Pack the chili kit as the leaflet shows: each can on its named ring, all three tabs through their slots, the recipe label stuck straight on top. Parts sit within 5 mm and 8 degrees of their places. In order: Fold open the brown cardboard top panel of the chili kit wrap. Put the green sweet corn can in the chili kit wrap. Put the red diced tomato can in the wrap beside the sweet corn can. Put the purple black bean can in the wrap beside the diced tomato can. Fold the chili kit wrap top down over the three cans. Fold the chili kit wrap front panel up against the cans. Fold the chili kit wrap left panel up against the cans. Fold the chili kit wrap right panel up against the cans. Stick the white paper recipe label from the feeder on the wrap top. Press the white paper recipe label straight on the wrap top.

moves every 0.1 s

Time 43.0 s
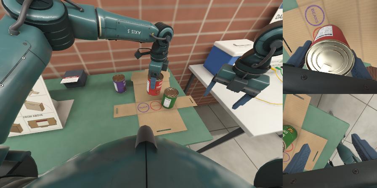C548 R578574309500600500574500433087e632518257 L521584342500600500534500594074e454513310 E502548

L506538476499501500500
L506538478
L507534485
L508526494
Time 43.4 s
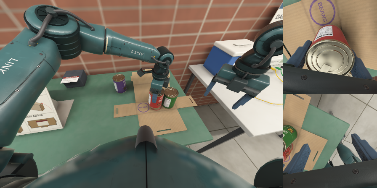C548 R578574309500600500574500433087e632518257 L524600334500600500535501594074e456519312 E502548

L507518499
L505511501500500500513
L502505501
hold
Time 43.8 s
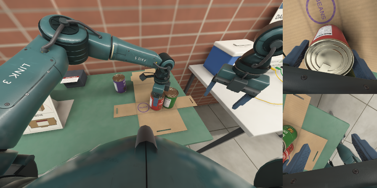C548 R578574309500600500574500433087e632518257 L526605335500600500535500594087e459523312 E502548

hold
hold
hold
L500483500e499487497
L500466500500500500509
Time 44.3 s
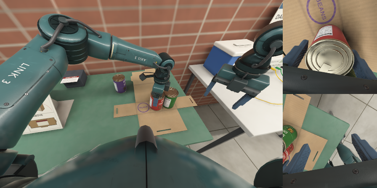C548 R578574309500600500574500433087e632518257 L526602334500600499535501594087e459521312 E502548

L496456503501501499500
L490458506500502499500
L475472515500504500500
L462490523500507501500
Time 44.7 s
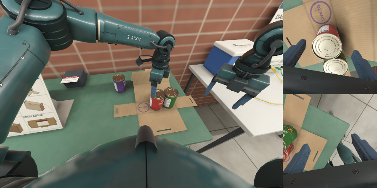C548 R578574309500600500574500433087e632518257 L520586338501600500538499593096e452512310 E502548

L455498527500508501500
L454499527499508500500
L454499527500508500500
L454499527500508500500e472503498
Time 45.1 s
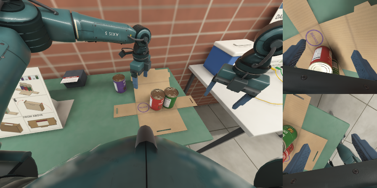C548 R578574309500600500574500433087e632518257 L501585350501600500549500587096e437514311 E502548

L455499527500508500500e476502497
L455498528500508500500
L455499527500508501500
L456499526500507501500
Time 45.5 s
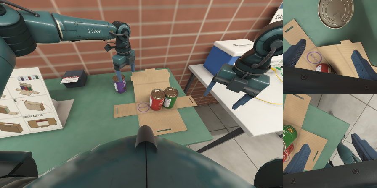C548 R578574309500600500574500433087e632518257 L481584361501600500559500581096e428516309 E502548

L462499522500506500500
L472499517500505500500
L485499509
L496500503
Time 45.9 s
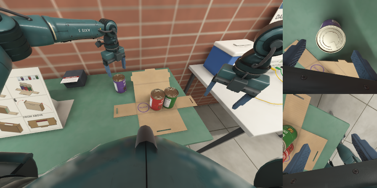C548 R578574309500600500574500433087e632518257 L469584369501600500565500576096e424519309 E502548

hold
hold
L501514501
L501528502501501501500
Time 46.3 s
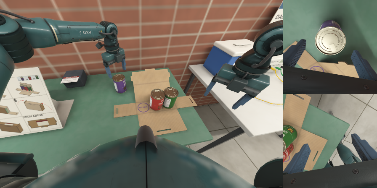C548 R578574309500600500574500433087e632518257 L469588369500600500565500576096e424520310 E502548

L501537502
L500538501
L500533500
L500526500
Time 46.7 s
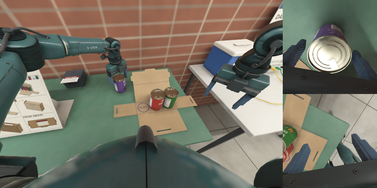C548 R578574309500600500574500433087e632518257 L469603370500600501565500576096e425528311 E502548

L500514500
hold
hold
L500500500500500500464
hold
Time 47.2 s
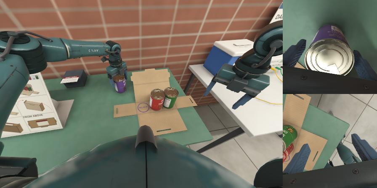C548 R578574309500600500574500433087e632518257 L469605370500600501565500576094e425530312 E502548

hold
hold
hold
hold
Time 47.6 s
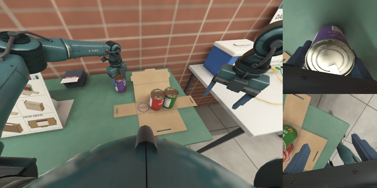C548 R578574309500600500574500433087e632518257 L469605369500600501565500576074e425530312 E502548

hold
hold
L500484498499498500500e499489498
L501469492499496499500e493479495
L504466476500493499500e483473490
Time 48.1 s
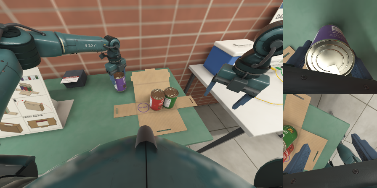C548 R578574309500600500574500433087e632518257 L469598367500600500562500578074e424526310 E502548

L508475457500492500500e477475487
L517481451500491500500e484476488
L527482455500490500500
L538485462499490500500
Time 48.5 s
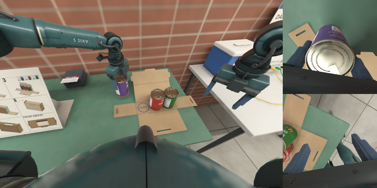C548 R578574309500600500574500433087e632518257 L478590347500600500550500586074e418515306 E502548

L545487468500490500500
L548489470500491500500
L547490472500491500500
L540491476500492499500e529489503
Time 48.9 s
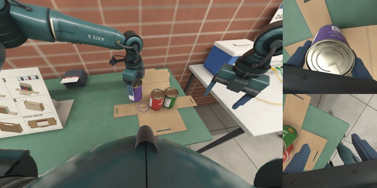C548 R578574309500600500574500433087e632518257 L498586335500600500538500593074e429511308 E502548

L529492482500494499500e522490501
L516495490e513495500
hold
L500499501500500500500
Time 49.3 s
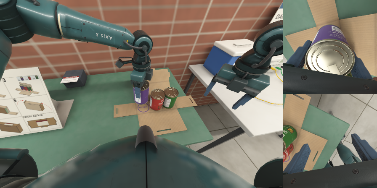C548 R578574309500600500574500433087e632518257 L503585331500600500534500594074e435508308 E502548

L500498501
L500500500
L501511500
L502523500
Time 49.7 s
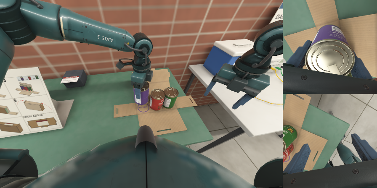C548 R578574309500600500574500433087e632518257 L504588331500600500534500594074e435509308 E502548

L503531500500501500500
L504530500
L505526500
L506519501
